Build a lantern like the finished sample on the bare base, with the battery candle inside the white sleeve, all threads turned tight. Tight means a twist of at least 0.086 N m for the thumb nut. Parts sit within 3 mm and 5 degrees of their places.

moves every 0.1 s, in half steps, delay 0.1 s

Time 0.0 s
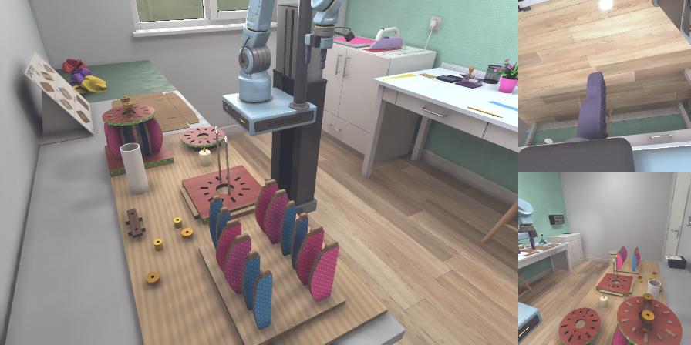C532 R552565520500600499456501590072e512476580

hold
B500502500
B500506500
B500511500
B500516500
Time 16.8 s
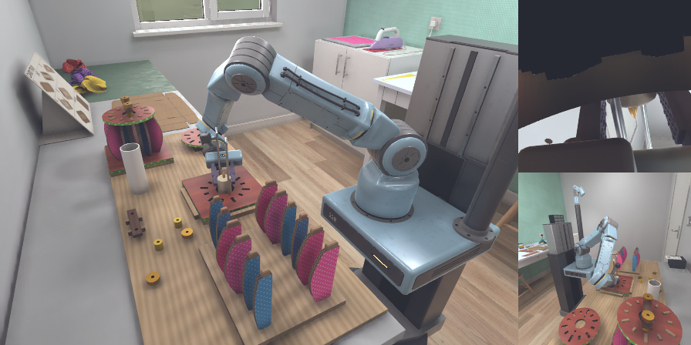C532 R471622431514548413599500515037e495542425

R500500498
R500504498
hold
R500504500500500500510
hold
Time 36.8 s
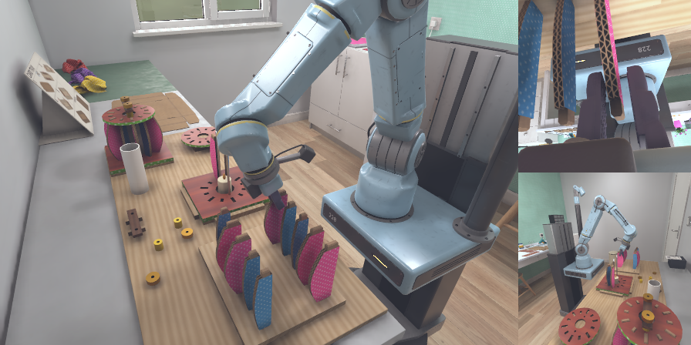C532 R509603380535592517456500590018e550502389

R498504504500500500489
hold
hold
R498500500
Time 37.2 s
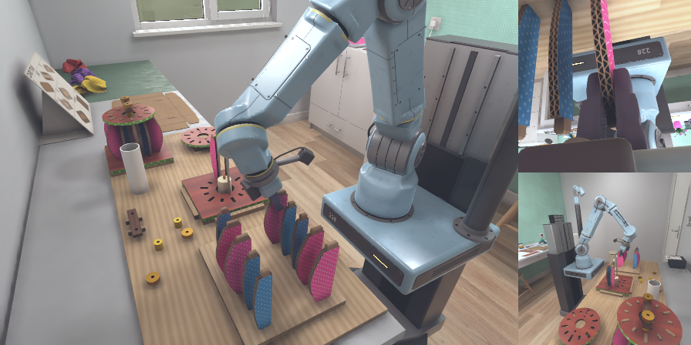C532 R509603381535592517456500590008e549502389

R498498500
R500488500
R500476500
R500458502500502502500
R497448508500508500500
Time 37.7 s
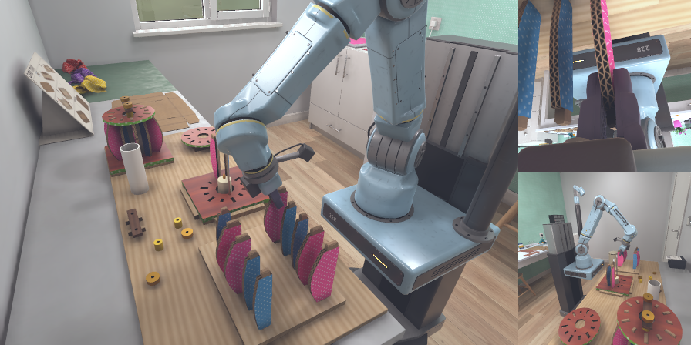C532 R509600381535592517456500590008e552500391

R492462524500526500500
R486484537500546500500
R483496551500562500500
R480498563500572500500e487498519
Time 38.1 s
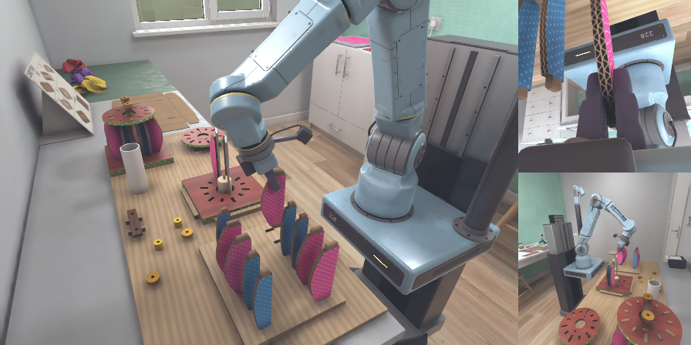C532 R506593387537592508480500598008e552498397

R476500565500576500500
R476500563500578500500
R476500565500576500500
R474500566500576500500
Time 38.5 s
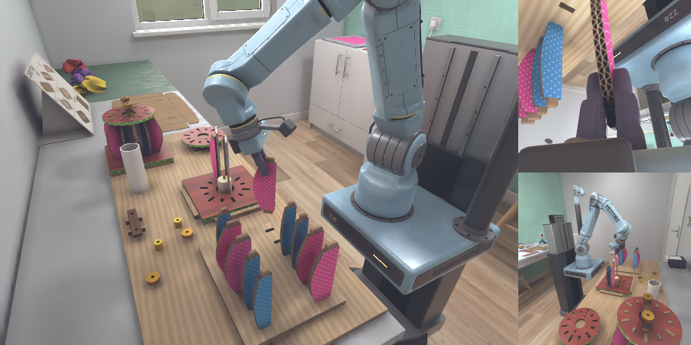C532 R501593401535592486538500593008e548498402

R474500564500576500500
R474500566500578500500
R474500566500576500500
R472500566500576500500e483506509
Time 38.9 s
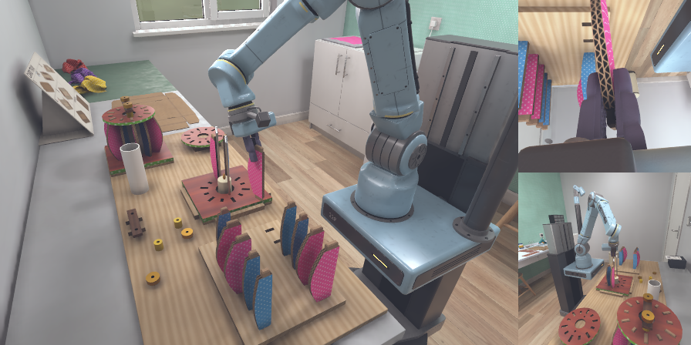C532 R496593416521592468583500556008e545498407

R470500568500576502500
R470500566502576502500
R471500570502578500500
R471502570500576500500
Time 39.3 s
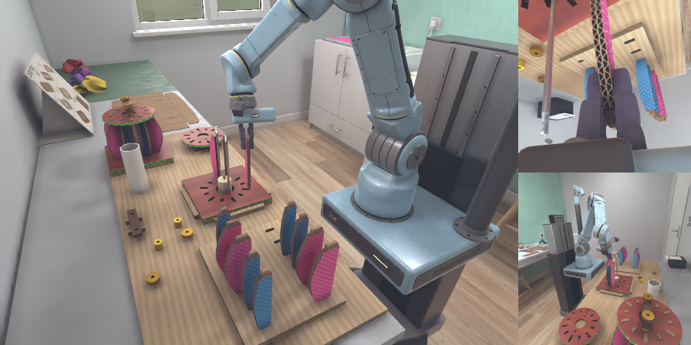C532 R489593431499592462600501500008e541500408

R474504568500572500500
R476508561500564500500
R483516543500546502500e469518490
R490522523500526500500
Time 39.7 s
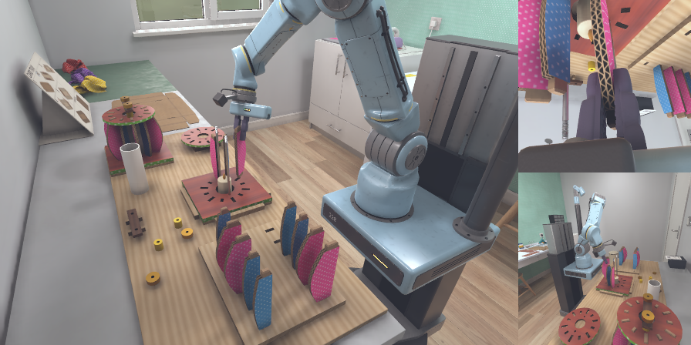C532 R484594445481592467587501451008e535503407

R497514508500510500500
R500504502
hold
hold
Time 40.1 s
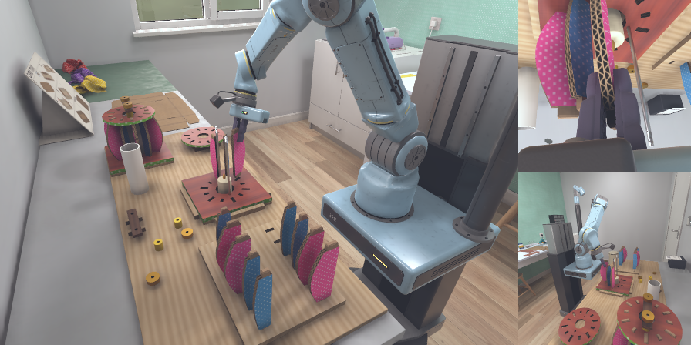C532 R483596447478592468583501444008e532504407

R500504498
R500508498502498500500
R498512498
R500512500
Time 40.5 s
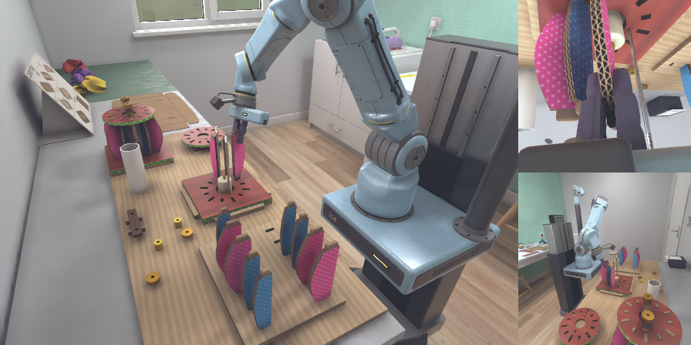C532 R483598447478592469583501445008e532505406

R500514500
R500512500
R500510500
R500508500
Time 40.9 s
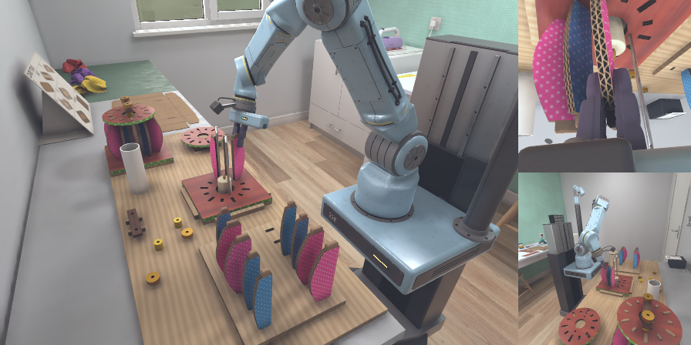C532 R483601447478592469583501445008e530506407

R500506500
hold
hold
R500500500500500500507
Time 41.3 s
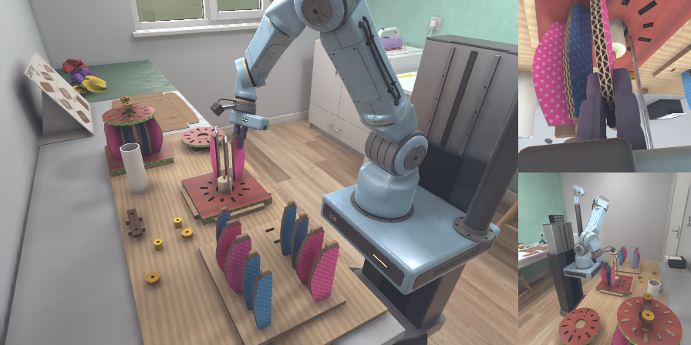C532 R483601447478592468583501445008e529506407

hold
hold
hold
R498498500
R496496502
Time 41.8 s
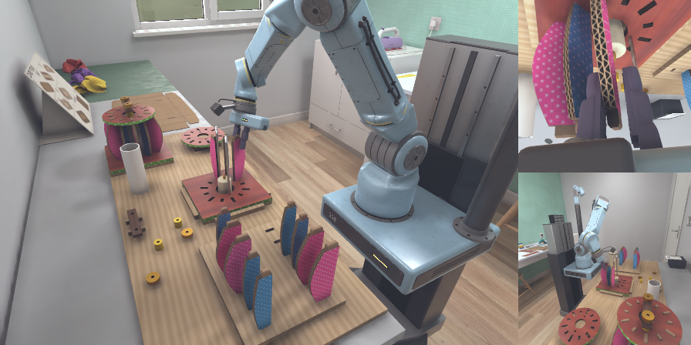C532 R483601447478592468583501445015e529506407

R496490502
R500482502
R500462500
R500432496500498500500
